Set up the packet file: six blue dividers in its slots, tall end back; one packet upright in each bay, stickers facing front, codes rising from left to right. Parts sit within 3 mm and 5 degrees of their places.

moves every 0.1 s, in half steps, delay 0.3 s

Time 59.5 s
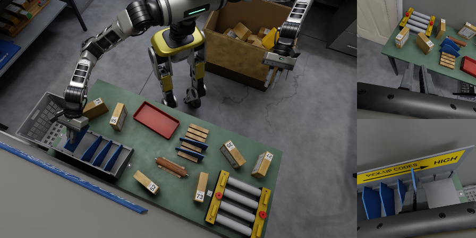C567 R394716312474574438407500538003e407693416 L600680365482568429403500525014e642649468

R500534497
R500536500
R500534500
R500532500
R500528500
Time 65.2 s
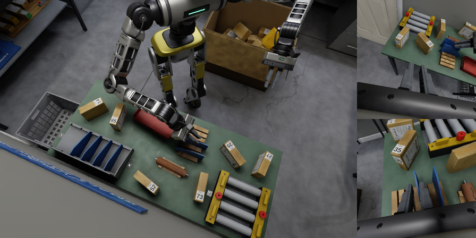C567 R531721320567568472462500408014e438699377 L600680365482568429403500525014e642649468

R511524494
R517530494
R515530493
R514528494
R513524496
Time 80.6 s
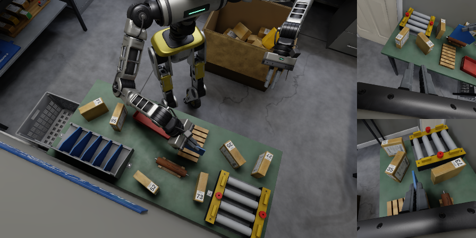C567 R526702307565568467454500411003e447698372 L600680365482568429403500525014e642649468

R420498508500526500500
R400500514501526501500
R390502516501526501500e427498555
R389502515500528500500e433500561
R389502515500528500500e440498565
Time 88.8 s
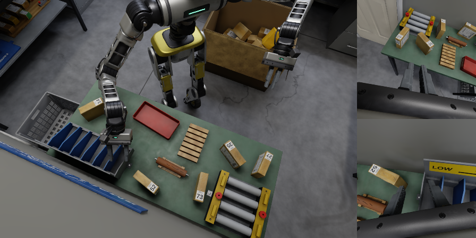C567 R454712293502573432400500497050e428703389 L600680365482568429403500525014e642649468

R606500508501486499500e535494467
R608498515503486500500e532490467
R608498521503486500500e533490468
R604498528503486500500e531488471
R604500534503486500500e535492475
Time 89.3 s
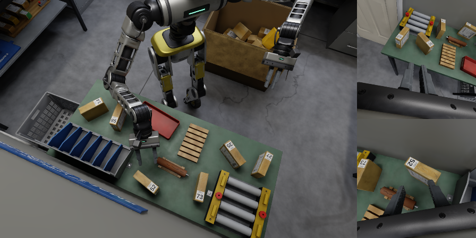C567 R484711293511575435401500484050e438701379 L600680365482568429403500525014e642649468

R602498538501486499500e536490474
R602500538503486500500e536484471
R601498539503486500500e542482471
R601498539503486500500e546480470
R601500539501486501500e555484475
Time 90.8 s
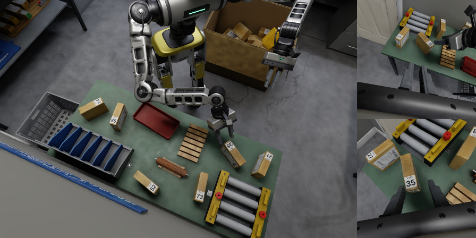C567 R563715319531579447414500448050e477688362 L600680365482568429403500525014e642649468

hold
hold
R504516493
R508532489
R511542486e509500503
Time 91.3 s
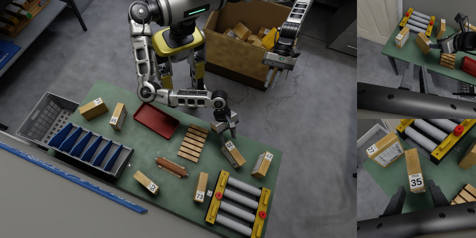C567 R565720319533579448416500446050e477689362 L600680365482568429403500525014e642649468

R510544484e508492497
R510540484e510496498
R508534489
R506520494
hold
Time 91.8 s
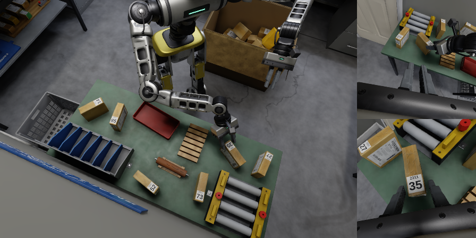C567 R567729316533579448416500446050e480689363 L600680365482568429403500525014e642649468

hold
R500500500500500500495
hold
hold
R500498500500500500495
hold
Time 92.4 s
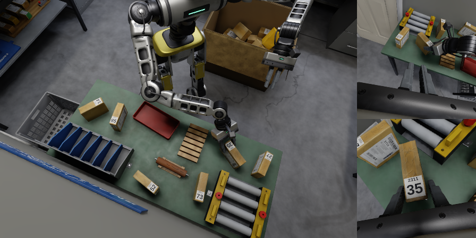C567 R568733314533579448416501446045e480690363 L600680365482568429403500525014e642649468

R500500500500500500495
hold
R499500499500500500495
hold
hold
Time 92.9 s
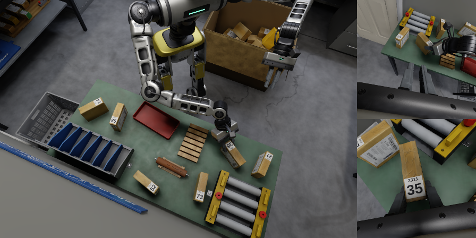C567 R568732315533579448416501446037e481690363 L600680365482568429403500525014e642649468

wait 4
R500502500
hold
hold
R500480500
R500454500
R501426499
R500412500
R501406501
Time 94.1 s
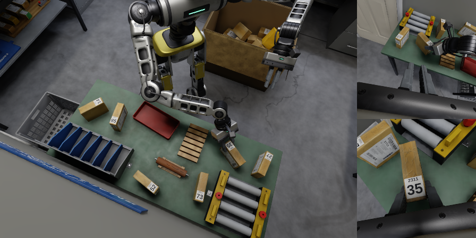C567 R568730314533579449416501446036e480688362 L600680365482568429403500525014e642649468

R499408501500502500500
R489412500500506500500
R476420502500510500500
R462444502500514500500
R449468504499516501500
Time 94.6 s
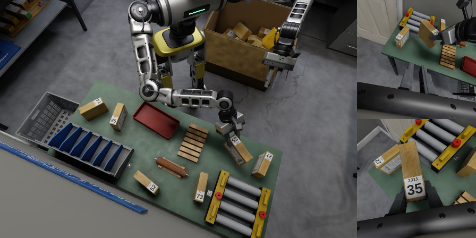C567 R567706315533579448415501447036e481679358 L600680365482568429403500525014e642649468

R425482508500518500500
R401484510500520500500
R390482510500520500500e415494496
R388482512500520500500e408480497
R387482513500520500500
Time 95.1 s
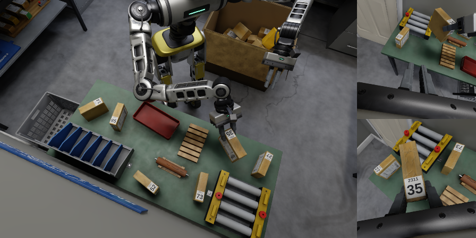C567 R553695316525579444408501460036e470677356 L600680365482568429403500525014e642649468

R387484513501520501500
R387488513501520501500
R388490512500522500500
R386494512500522500500
R386496512501520501500
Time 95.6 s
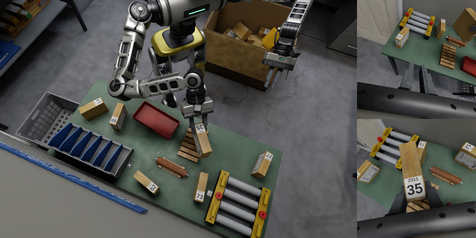C567 R522690320514579440403500478036e445673358 L600680365482568429403500525014e642649468

R387498513501520501500
R387502513500522500500
R386506515500522500500
R386508515500520500500
R387510513500520500500
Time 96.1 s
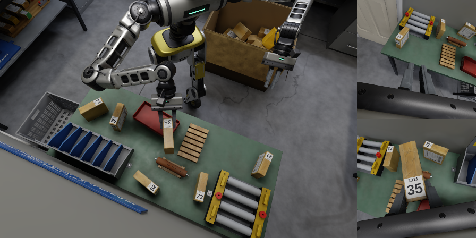C567 R491688323502579439400500497036e420667370 L600680365482568429403500525014e642649468

R387512513501520501500
R387516513501522501500
R389518515500522500500e468402594
R389518515500520500500
R389518515499520501500
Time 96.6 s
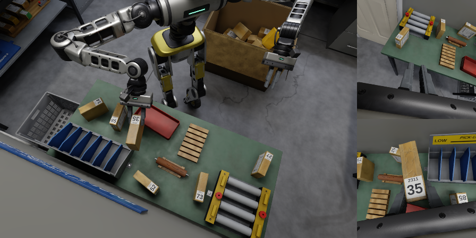C567 R460691327490579440401500516036e400643394 L600680365482568429403500525014e642649468

R400520512499520501500
R417524506500518500500
R435542493500512500500
R452558481
R473558476
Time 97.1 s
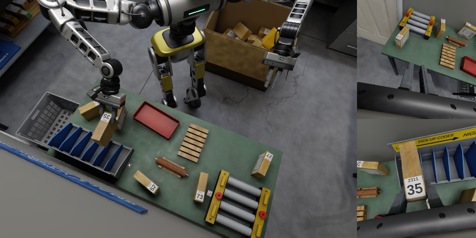C567 R432697331479579442406501535036e398627413 L600680365482568429403500525014e642649468

R488546480
R496526490
hold
hold
hold
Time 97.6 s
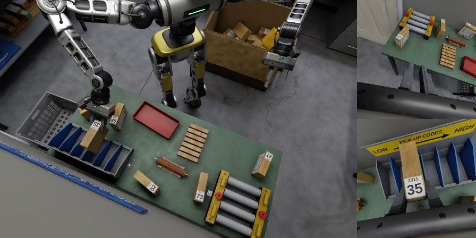C567 R423710326477579443407500538036e398631408 L600680365482568429403500525014e642649468

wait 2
R496514487
R490532473
R487546465
R488548463499500501500
R491548475
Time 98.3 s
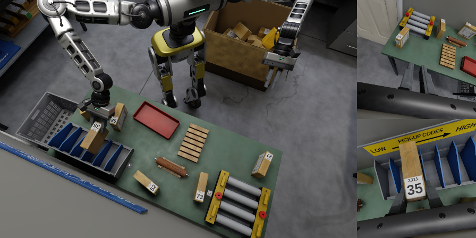C567 R422712324477579443407501538036e398634405 L600680365482568429403500525014e642649468

R496546487
R499540496
R500536500
R500530500
R501522501
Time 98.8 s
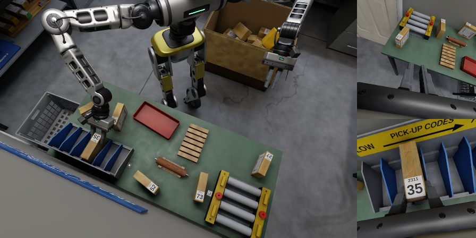C567 R419725318477579443407500538036e399642398 L600680365482568429403500525014e642649468

R500512503
R500504500
hold
hold
R500500500
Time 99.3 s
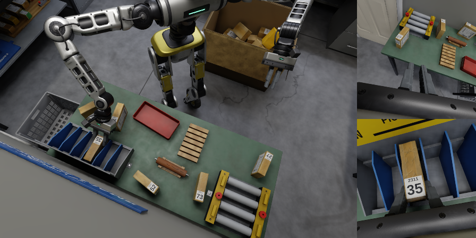C567 R419731318477578443407500538036e399644396 L600680365482568429403500525014e642649468

hold
hold
hold
R500500500500500500510
R500500500500500500506
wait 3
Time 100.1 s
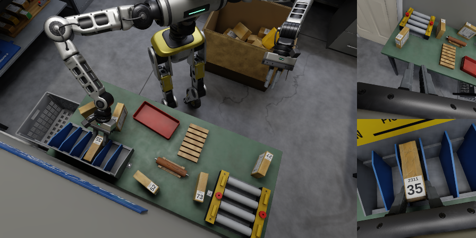C567 R419731318477579443407500538046e399644396 L600680365482568429403500525014e642649468

hold
R504482513
R510464524
R513452529
R512452528500496500500
R509460520500492500500
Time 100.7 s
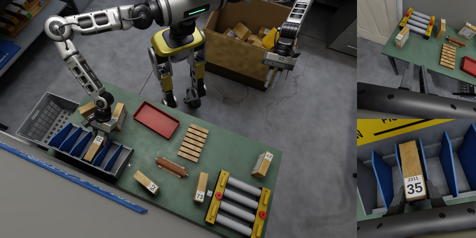C567 R420729320477579443407500538042e399641398 L600680365482568429403500525014e642649468

R509468508499488501506
R514468494499484501500
R522464483497480500500
R525472480497476500500
R525484477497472500500
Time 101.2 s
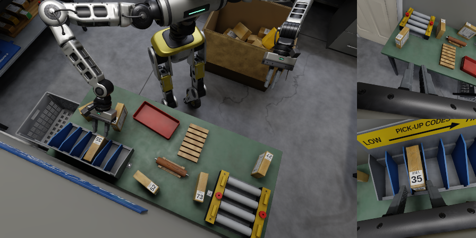C567 R423718325480578441405500531048e398633405 L600680365482568429403500525014e642649468

R532492464497468500500
R543494453496464501500
R553494445494462500500
R554494441496462499500
R554494441496462499500
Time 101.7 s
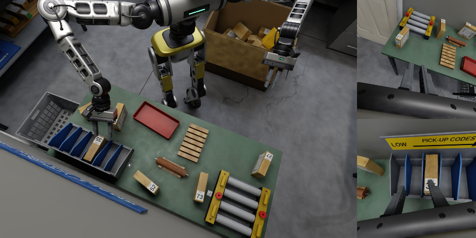C567 R431712317496576436400500506048e398634403 L600680365482568429403500525014e642649468

R556494440494462500500
R557494441494460500500
R556494443496460499500
R550496445496462499500
R546496453494462497500
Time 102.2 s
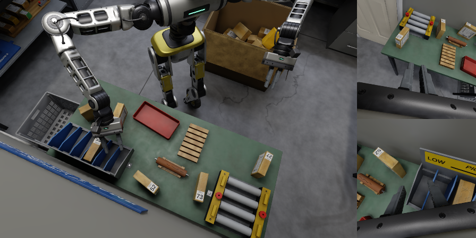C567 R446711301520573435404500471048e401645393 L600680365482568429403500525014e642649468

R539500465494462497500
R531504474496466499500
R532516473496470499500
R535528467496472499500
R529536475497478500500
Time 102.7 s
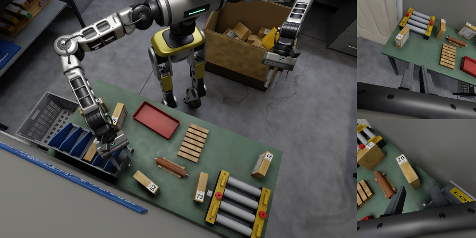C567 R458710288544570444420501439048e406660384 L600680365482568429403500525014e642649468

R518532487499482499500
R507518496499490499500
R501506499
hold
hold
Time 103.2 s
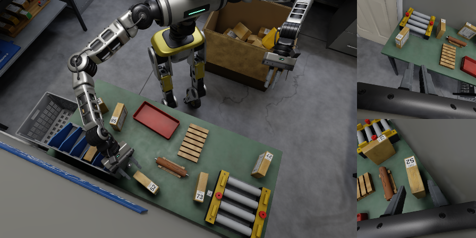C567 R465717282556568453435501424048e414671377 L600680365482568429403500525014e642649468

R507518496
R514534488
R520542486
R520544486
R518542487499500501500
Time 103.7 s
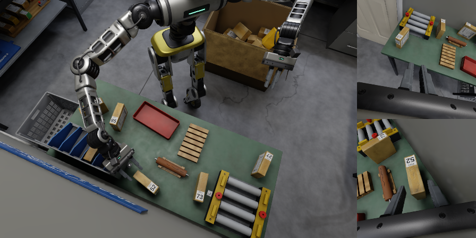C567 R467721281556568453435500424048e416673376 L600680365482568429403500525014e642649468

R515534487
R510520493
hold
hold
R499500499500500500495
